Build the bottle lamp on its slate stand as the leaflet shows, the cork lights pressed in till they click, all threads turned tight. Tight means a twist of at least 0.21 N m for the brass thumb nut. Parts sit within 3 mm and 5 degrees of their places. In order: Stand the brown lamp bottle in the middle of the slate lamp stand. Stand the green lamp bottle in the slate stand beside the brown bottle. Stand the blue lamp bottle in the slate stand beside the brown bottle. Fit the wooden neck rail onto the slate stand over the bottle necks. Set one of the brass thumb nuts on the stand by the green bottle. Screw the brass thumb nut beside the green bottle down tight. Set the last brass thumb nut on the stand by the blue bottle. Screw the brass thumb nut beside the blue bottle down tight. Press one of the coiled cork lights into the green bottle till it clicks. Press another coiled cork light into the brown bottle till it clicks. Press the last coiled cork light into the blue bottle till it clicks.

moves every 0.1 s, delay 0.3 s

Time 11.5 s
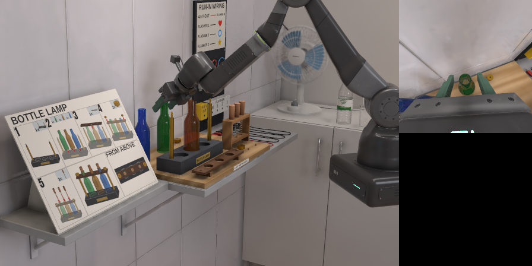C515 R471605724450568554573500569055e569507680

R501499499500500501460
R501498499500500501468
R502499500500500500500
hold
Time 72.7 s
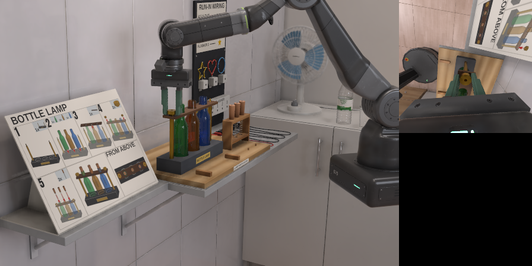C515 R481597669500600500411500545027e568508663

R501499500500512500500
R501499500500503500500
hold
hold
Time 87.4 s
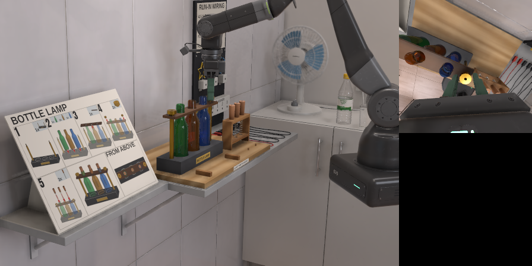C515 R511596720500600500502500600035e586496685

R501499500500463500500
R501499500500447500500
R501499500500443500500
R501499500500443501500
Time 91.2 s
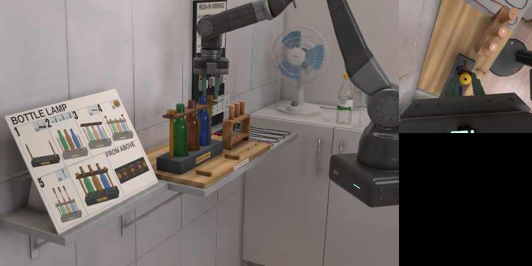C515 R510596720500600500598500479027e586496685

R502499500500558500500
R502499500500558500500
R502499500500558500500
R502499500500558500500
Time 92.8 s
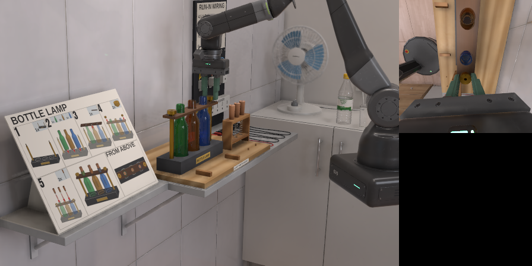C515 R510596720500600500419500559027e585496685

R502499499500553500510
R502499499500533500508
hold
hold
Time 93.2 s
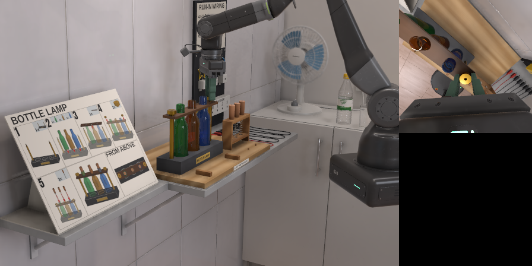C515 R510596720500600500492500600027e586496685

hold
R501500499500500500500
R501500500500496500500
R501499500500475500500
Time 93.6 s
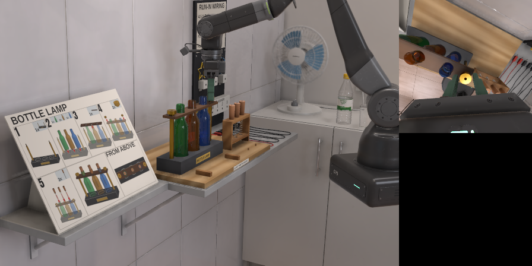C515 R511596720500600500502500600035e586496685

R501498500500453501500
R501499499500444501500
R502499499500443500500
R501499500500443500500
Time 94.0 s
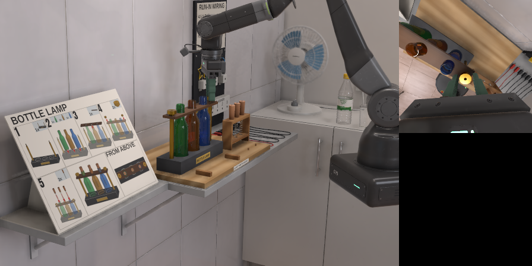C515 R511596721500600500465500594035e586496685

R501499500500442500500
R501499499501442500500
R501499499501442500500
R501499499500442500500
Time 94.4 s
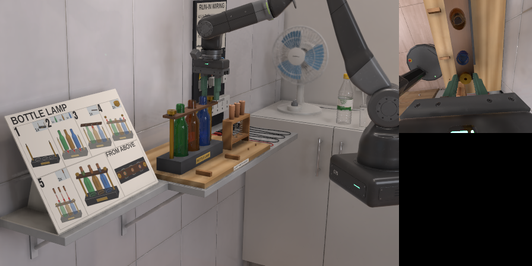C515 R511596721500600500405500532035e586496685

R501499500500443500500
R501499500500443500500
R501499499500442500500
R501499499500442500500
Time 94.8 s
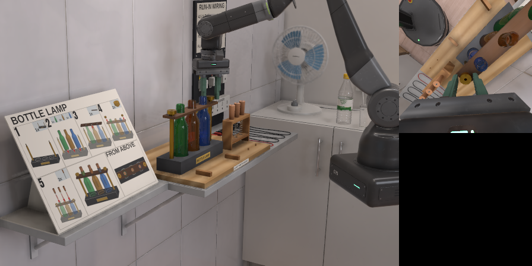C515 R510596721500600500415500447035e586496685

R501499499501442500500
R501499499501442500500
R502499499500443500500
R502499499500443500500
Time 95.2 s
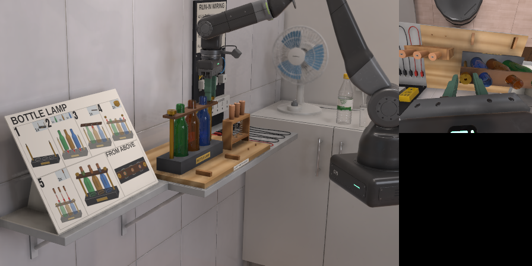C515 R510597721500600500488500401035e585496685

R501499499500442500500
R501499499500442500500
R502499499500442500500
R502499499501442500500
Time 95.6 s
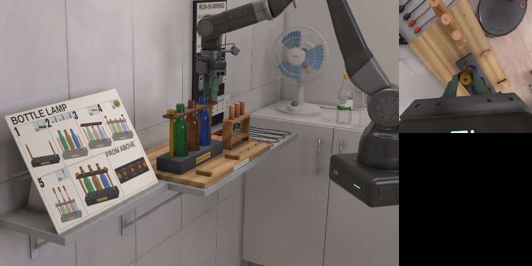C515 R510596720500600500570500428035e585496685

R502499499501443501500
R501499499500443501500
R502499500500446500465
R502499500500467500500
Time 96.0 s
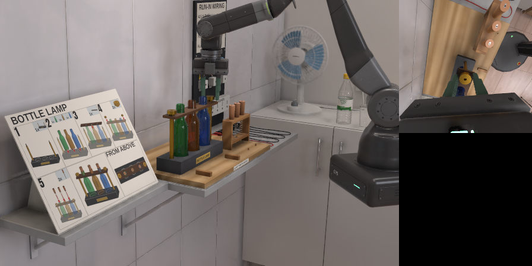C515 R510597720500600500600500509035e586496685

R501499499500489500500
R501499499
hold
hold
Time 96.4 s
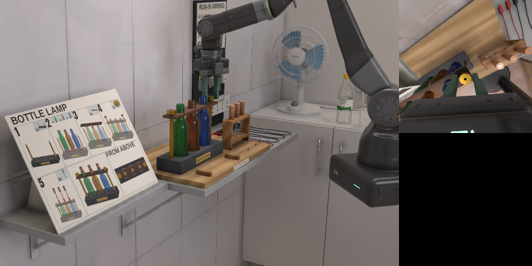C515 R510596720500600500582500557033e586496685

R502499500500504500500
R501499500500525500500
R501499499500547500500
R501499499500556500500
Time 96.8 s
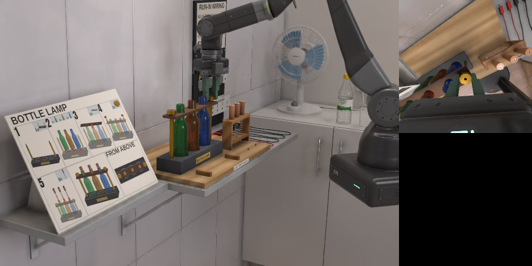C515 R510596720500600500583500555026e586496685

R501499500500557500500
R501499500500558500500
R502499500500558500500
R502499500500558500500
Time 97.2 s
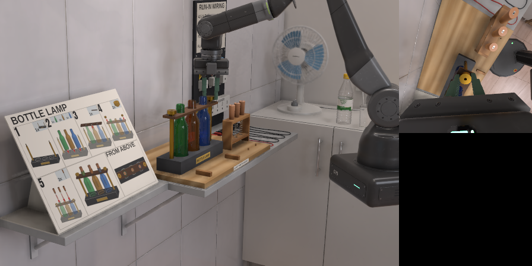C515 R510596720500600500598500480026e586496685

R502499500500558500500
R502499500500558500500
R502499500500557500500
R502499500500557500500
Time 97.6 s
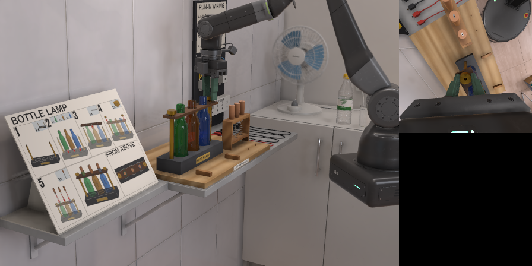C515 R510597720500600500545500411026e585496685

R502499500500558501500
R502499500500558501500
R502499499500558500500
R502499499499558500500
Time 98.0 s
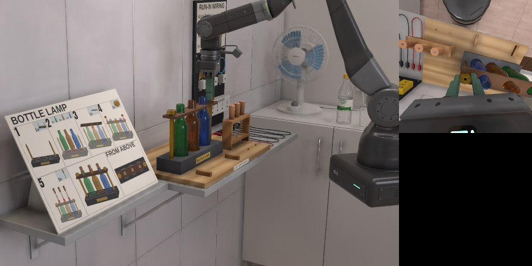C515 R510597720500600501460500409026e585496685

R502500499499558500500
R502500499500558500500
R502500499500558500500
R502500499500557501500
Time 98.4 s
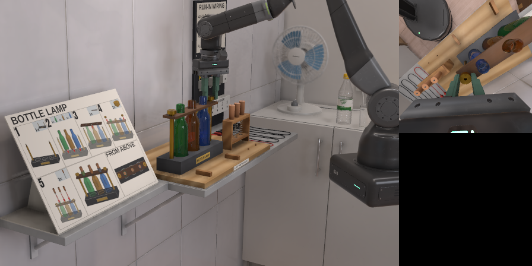C515 R510597721500600500403500474026e585496685

R502500499500557501500
R502500499500558501500
R502500499500558501500
R502500499500558500500
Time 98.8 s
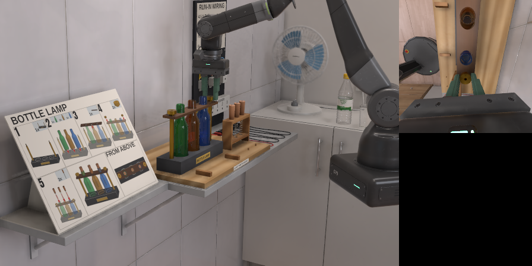C515 R510597721500600500419500558026e585496685

R502500499500554500500
R502500499500533500500
R501500499500511500500
hold
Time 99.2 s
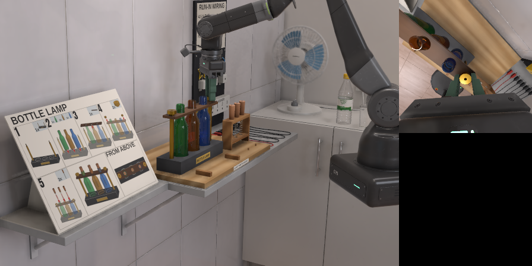C515 R511597720500600500492500600026e585496685

hold
R502500499500500500510
R502500499500500500509
hold
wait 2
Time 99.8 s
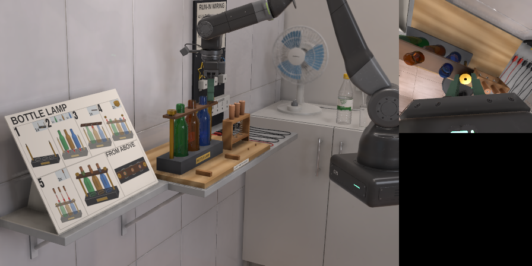C515 R511597720500600500503500600026e586496685

hold
R501498500500495500500
R501498500500475500500
R501499500500453501500
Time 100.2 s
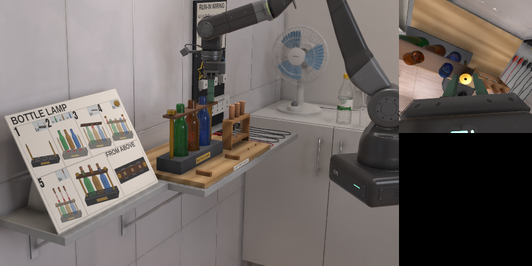C515 R511597720500600500503500600035e585496685

R501499499500444501500
R501499499500443500500
R501499499500442500500
R501499500500442500500
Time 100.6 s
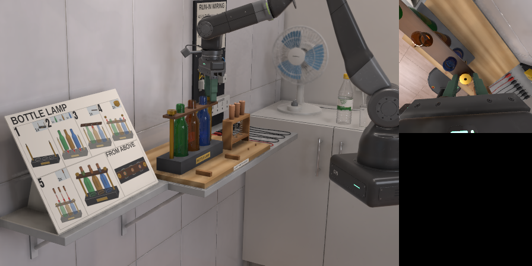C515 R511597720500600500446500584035e586496685

R501499500501442500500
R501499500501442500500
R501499499500443500500
R501499499500443500500
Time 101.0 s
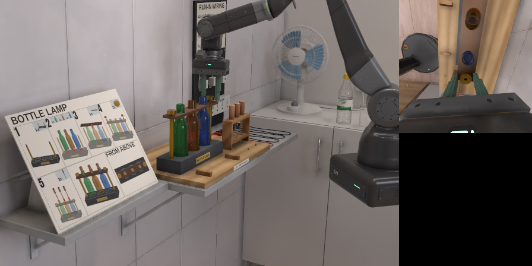C515 R510597721500600500401500510035e585496685

R501499499500442500500
R501499499500442500500
R501499500500443500500
R501499499500443500500
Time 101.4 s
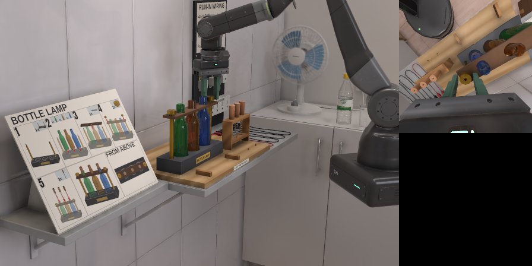C515 R510597720500600500429500429035e585496685

R501499499500442500500
R501499499501442500500
R502499499501442500500
R502499499500442500500
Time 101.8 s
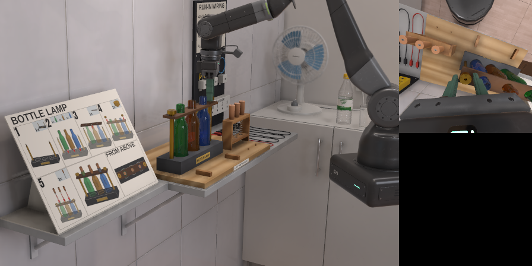C515 R510597720500600500510500401035e585496685

R502499499500443500500
R501499499500443500500
R501499499500442500500
R502499499500442501500
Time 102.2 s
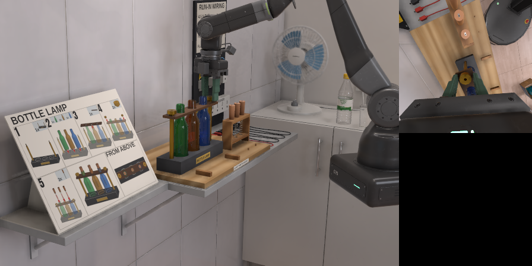C515 R510597720500600500584500445035e585496685

R502499500500442501500
R502499500500446500465
R501499499500467500500
R501499499
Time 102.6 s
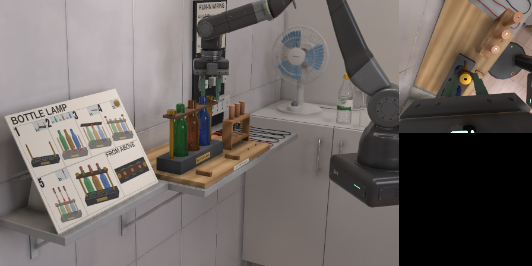C515 R510597720500600500595501531035e586496685

hold
hold
hold
R501499499500504500500
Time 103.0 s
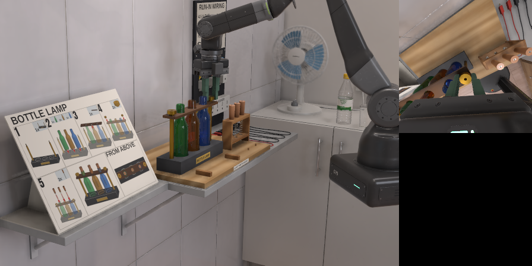C515 R510597720500600500582500557027e585496685

R501499499500524500500
R501499499500546500500
R501499499500556500500
R501499500500558500500
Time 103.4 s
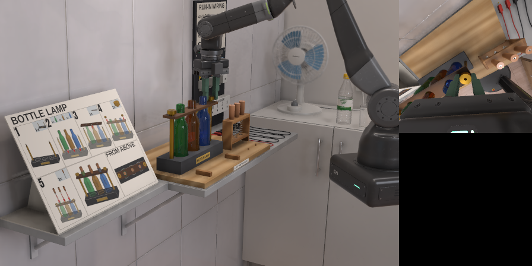C515 R510597720500600500590500543026e585496685

R501499500500558500500
R502499500500558500500
R502499500500558500500
R502499500500557500500
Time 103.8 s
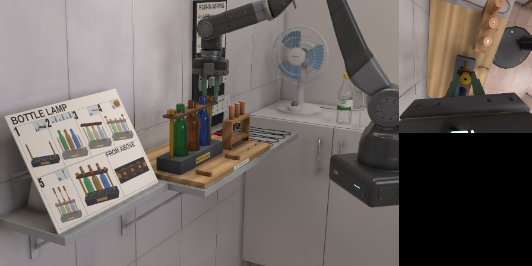C515 R510597720499600500591500458026e585496685

R502499500500557500500
R502499500500558500500
R502499499500558500500
R502499499499558500500
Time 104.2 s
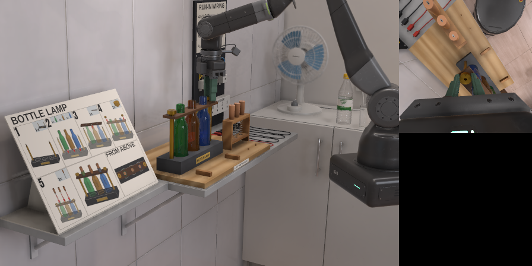C515 R510597720500600500525501403026e585496685

R502499499499558500500
R502499499500558500500
R502499499500558500500
R502499499500557500500
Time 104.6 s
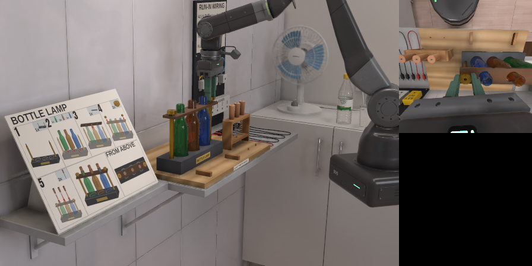C515 R510597720500600500440500420026e585496685

R502499499500557500500
R502499499500558500500
R502499499500558500500
R502499499500558501500
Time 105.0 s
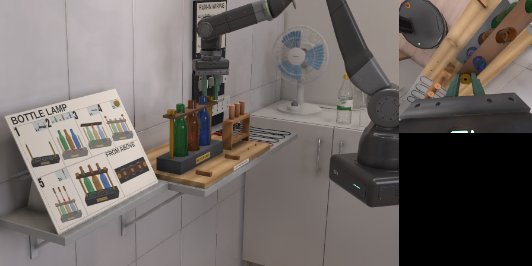C515 R510597721500600500400500496026e585496685

R502499499500558501500
R502499499500558500500
R502499499500558500500
R502499499500553500510
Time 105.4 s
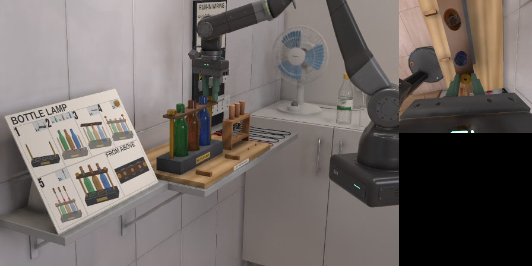C515 R510597720500600500434500575026e585496685

R502499499500533500509
hold
hold
R501500499500496501500
